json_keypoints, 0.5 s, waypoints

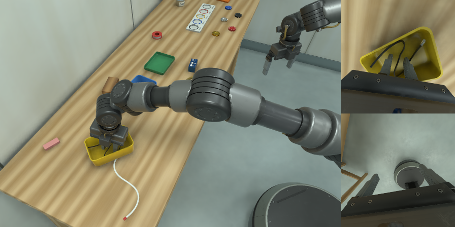R 520 87 76, 0 0 -100, 0 -100 0, 110. L 425 828 22, 9 15 -98, -56 -81 -17, 30. Camera -111 812 792, 60 -23 -77, -36 -93 0
{"right": {"points": [520.0, 87.1, 196.0, 519.9, 152.0, 75.9, 519.9, 22.0, 76.1]}, "left": {"points": [414.2, 810.8, 139.9, 411.1, 808.2, 17.4, 439.0, 848.7, 26.0]}}

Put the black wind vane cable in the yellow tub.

{"right": {"points": [519.4, 87.1, 195.7, 519.3, 151.9, 75.6, 519.4, 21.9, 75.8]}, "left": {"points": [413.6, 809.7, 152.3, 410.6, 807.2, 29.8, 438.5, 847.7, 38.5]}}
